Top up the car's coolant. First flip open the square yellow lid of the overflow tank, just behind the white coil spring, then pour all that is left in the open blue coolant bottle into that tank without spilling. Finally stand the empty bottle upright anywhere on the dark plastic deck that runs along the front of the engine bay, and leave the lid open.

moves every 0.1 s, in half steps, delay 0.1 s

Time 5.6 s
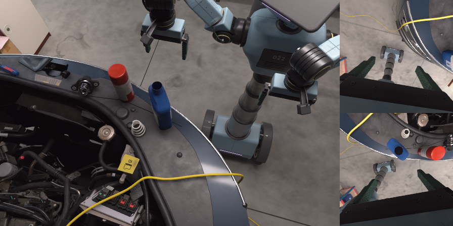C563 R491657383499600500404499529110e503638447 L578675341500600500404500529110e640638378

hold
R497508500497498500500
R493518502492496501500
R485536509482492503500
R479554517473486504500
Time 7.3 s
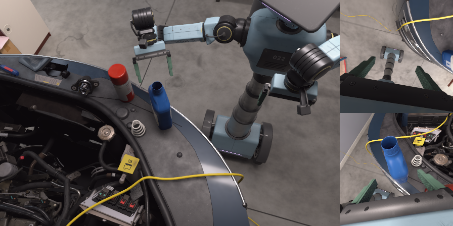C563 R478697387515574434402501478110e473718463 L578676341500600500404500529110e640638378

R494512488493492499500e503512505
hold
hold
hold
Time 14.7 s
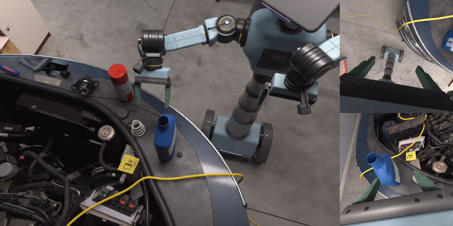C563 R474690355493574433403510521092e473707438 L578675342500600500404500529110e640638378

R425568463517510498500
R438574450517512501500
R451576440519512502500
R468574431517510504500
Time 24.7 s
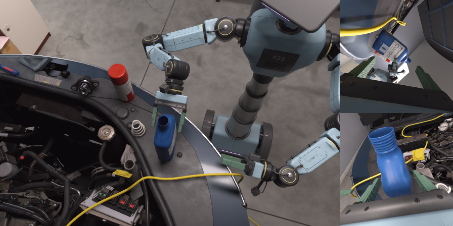C563 R488709339479550416403500524089e473717446 L536718314405499531488409460110e647712342

R497510482
R498504493
hold
hold
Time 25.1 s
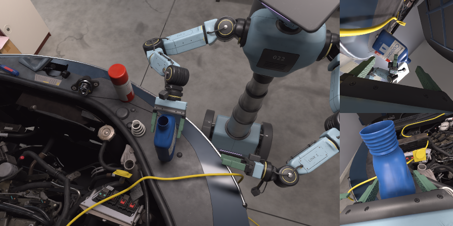C563 R487711336479550416403500525089e474719443 L536718314405499531488409460110e648712342

R500500500
R500500500500500500460
R500500500500500500460
R500500500500500500460
R500500500500500500460
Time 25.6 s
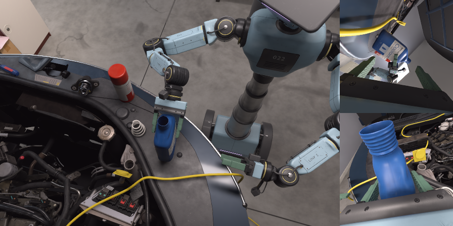C563 R487711336479550416403500525072e474719443 L536718314405499531488409460110e647712342

R500500500500500500490
R500500500500500500490
R500500500500500500490
R500500500500500500490
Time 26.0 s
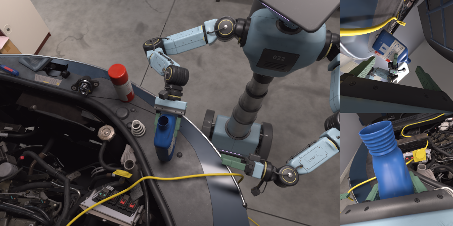C563 R487711336479550416403500525063e474719443 L536718314405499531488409460110e647712342

hold
hold
hold
hold
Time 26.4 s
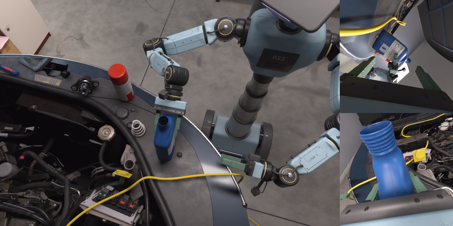C563 R487711336479550416403500525063e474719443 L536718314405499531488409460110e647712342

R498490496503498503500
R499478492508498506500
R496460486512494510500
R492446481519492515500
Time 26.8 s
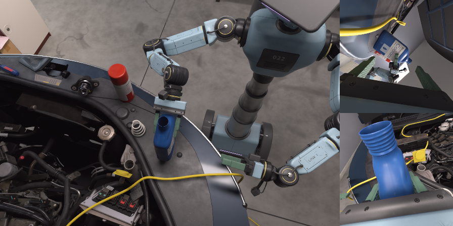C563 R486709335478552417403497524063e474719440 L536718314405499531488409460110e648712342

R483436479524490522500
R474436479527488527500
R463446483529486528500
R452458487527486530500
